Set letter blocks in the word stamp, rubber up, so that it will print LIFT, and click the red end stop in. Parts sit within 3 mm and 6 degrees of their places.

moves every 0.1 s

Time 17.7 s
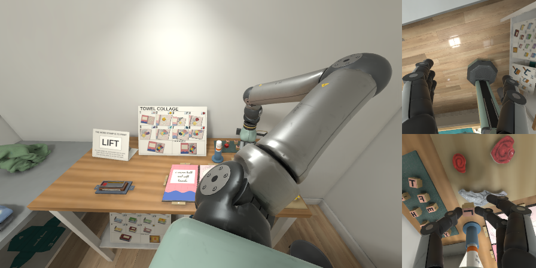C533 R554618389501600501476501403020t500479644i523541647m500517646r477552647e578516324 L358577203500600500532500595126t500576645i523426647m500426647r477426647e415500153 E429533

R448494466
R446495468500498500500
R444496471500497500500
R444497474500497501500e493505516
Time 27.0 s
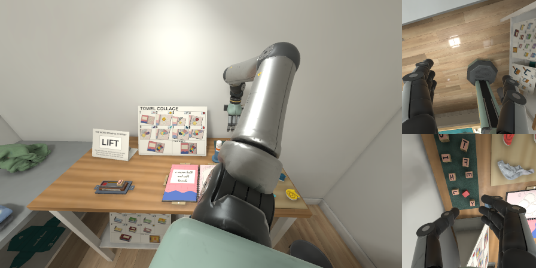C533 R544600423499600499493499400036t500472644i523531647m500526647r477531647e549512349 L359576203500600500532500595126t500576645i523426647m500426647r477426647e416499153 E429533

R547531522
R543533520
R539534517
R531532514
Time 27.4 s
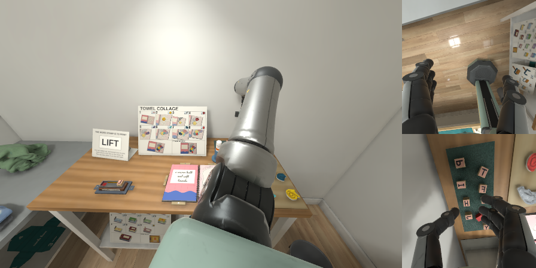C533 R563615433499600499492499400036t500472644i523531647m500526647r477531647e548527358 L359576202500600500532500595126t500576645i523426647m500426647r477426647e415499153 E429533

R523528511
R514521506
R507514502
R504507500
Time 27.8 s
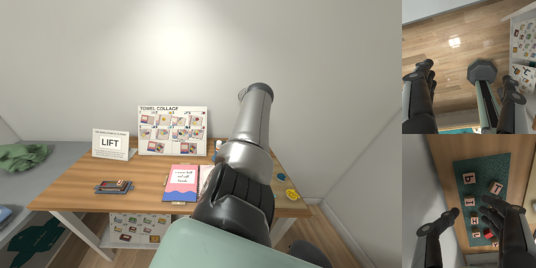C533 R572627437499600499492499400036t500472644i523531647m500526647r477531647e547538362 L359576202500600500532500595126t500576645i523426647m500426647r477426647e415499152 E429533

hold
hold
hold
R500506497501499500500
